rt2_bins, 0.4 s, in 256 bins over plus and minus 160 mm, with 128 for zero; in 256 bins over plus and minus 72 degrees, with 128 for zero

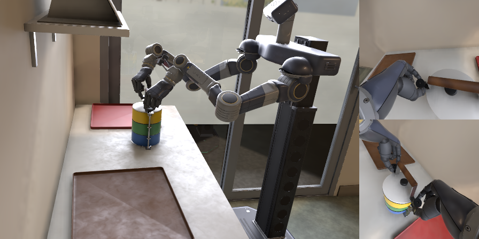R 617 -167 199, -14 22 -97, 84 55 0, 11, tips 15 28 124, 15 65 125, 6 43 72, -10 40 63, -21 39 57. L 620 -1 199, 14 -21 -97, -84 -55 0, 12, tips 15 -28 124, 15 -66 125, 6 -44 72, -10 -40 63, -21 -39 57. Base. Camera 888 1340 706, -27 -89 -37, -96 26 9

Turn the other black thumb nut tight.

0 127 128 128 128 127 53 255 129 126 128 128 130 129 128 128 125 128 129 125 128 128 126 129 129 128 127 129 54 255 127 127 128 128 130 127 128 128 125 128 127 126 128 127 126 128 128 128
